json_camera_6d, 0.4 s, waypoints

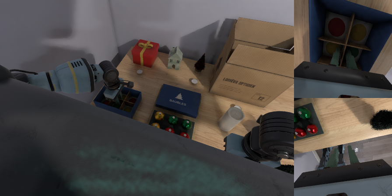R 266 194 452, 0 58 81, 94 28 -21, 30. L -148 13 766, 7 60 80, -35 76 -54, 20. Base. Head 21 54. Camera 1430, 0 -58 -81
{"right": {"position": [0.266, 0.194, 0.452], "rotation": [0.352, -0.760, 0.546, 0.936, 0.283, -0.209], "gripper": 0.030}, "left": {"position": [-0.148, 0.013, 0.766], "rotation": [0.933, 0.248, -0.261, -0.354, 0.764, -0.539], "gripper": 0.020}, "base": [0.000, 0.000, 0.000], "head": [0.361, 0.951]}

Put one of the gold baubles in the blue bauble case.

{"right": {"position": [0.266, 0.194, 0.453], "rotation": [0.352, -0.760, 0.546, 0.936, 0.283, -0.209], "gripper": 0.030}, "left": {"position": [-0.148, 0.000, 0.747], "rotation": [0.933, 0.248, -0.261, -0.354, 0.764, -0.539], "gripper": 0.020}, "base": [0.000, 0.000, 0.000], "head": [0.361, 0.952]}
